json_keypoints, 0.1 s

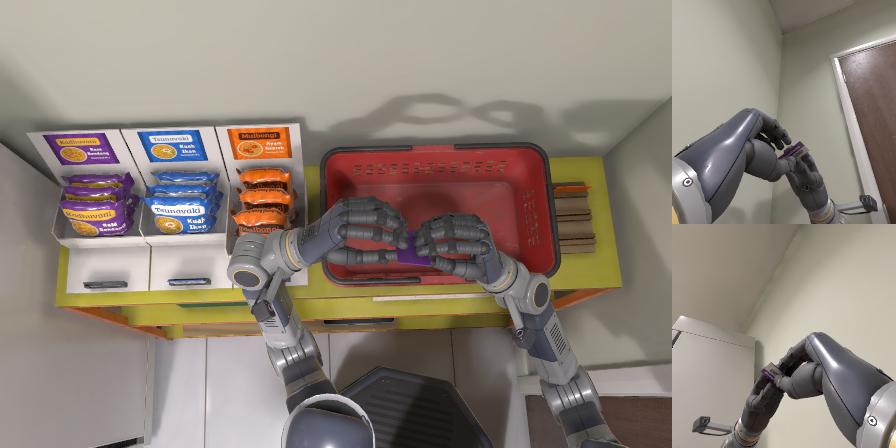R 360 136 1220, -20 96 21, 43 -10 90, 0, tips 15 40 124, 21 54 125, 4 52 125, -12 49 121, -28 50 110. L 356 174 1227, 5 -100 -4, -41 1 -91, 18, tips 15 -30 124, 21 -63 126, 4 -63 125, -13 -64 122, -27 -66 109. Base. Camera 149 215 2061, 26 5 -96, 21 -98 0
{"right": {"points": [384.1, 20.5, 1195.4, 355.9, 136.5, 1211.0, 364.4, 134.5, 1229.0], "thumb": [15.3, 40.3, 123.8], "index": [20.7, 53.9, 125.3], "middle": [4.1, 51.8, 124.8], "ring": [-12.3, 48.6, 121.3], "little": [-28.1, 50.3, 109.5]}, "left": {"points": [349.9, 293.4, 1231.8, 348.6, 173.9, 1209.8, 364.4, 173.4, 1244.3], "thumb": [15.0, -30.2, 124.2], "index": [21.2, -63.4, 125.7], "middle": [4.4, -63.0, 125.1], "ring": [-12.9, -64.2, 121.9], "little": [-27.4, -65.9, 109.0]}, "base": [0.0, 0.0, 0.000]}

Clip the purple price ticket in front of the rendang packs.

{"right": {"points": [384.2, 20.8, 1195.4, 356.0, 136.8, 1210.9, 364.5, 134.7, 1228.9], "thumb": [15.9, 49.0, 121.1], "index": [20.3, 48.1, 123.2], "middle": [4.1, 50.5, 124.1], "ring": [-12.0, 47.4, 120.8], "little": [-27.2, 50.7, 109.5]}, "left": {"points": [350.0, 289.7, 1230.7, 348.7, 170.2, 1209.0, 364.3, 169.7, 1243.1], "middle": [4.4, -63.1, 125.1], "ring": [-12.9, -64.3, 121.9], "little": [-27.3, -66.3, 109.0]}, "base": [0.0, -0.1, 0.000]}
